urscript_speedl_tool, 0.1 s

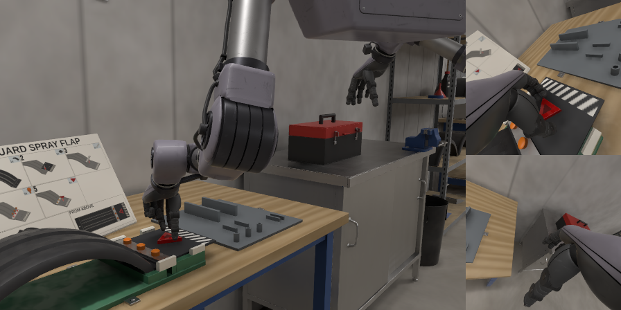R 395 50 1279, 0 100 0, -33 0 94, 96, tips 15 -12 123, 26 105 124, 5 106 125, -16 106 122, -40 102 103. L -148 343 959, 6 100 3, 39 1 -92, 56, tips 15 -11 124, 24 -82 125, 5 -82 126, -11 -40 66, -27 -38 59. Base. Camera 409, 0 17 99, 100 0 0

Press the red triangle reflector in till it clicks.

speedl(in_tool([0.000, 0.000, 0.000, 0.00, 0.00, 0.00]), a=5) # right
rq_move(0) # right
set_thumb([0.000, 0.000, 0.000]) # right
set_index([0.000, 0.000, 0.000]) # right
set_middle([0.000, 0.000, 0.000]) # right
set_ring([0.000, 0.000, 0.000]) # right
set_little([0.000, 0.000, 0.000]) # right
speedl(in_tool([-0.014, 0.076, 0.017, 0.00, 0.00, 0.00]), a=5) # left
rq_move(107) # left
set_thumb([0.000, 0.000, 0.000]) # left
set_index([0.000, 0.000, 0.000]) # left
set_middle([0.000, 0.000, 0.000]) # left
set_ring([0.000, 0.000, 0.000]) # left
set_little([0.000, 0.000, 0.000]) # left
set_base([0.000, 0.000, 0.00])
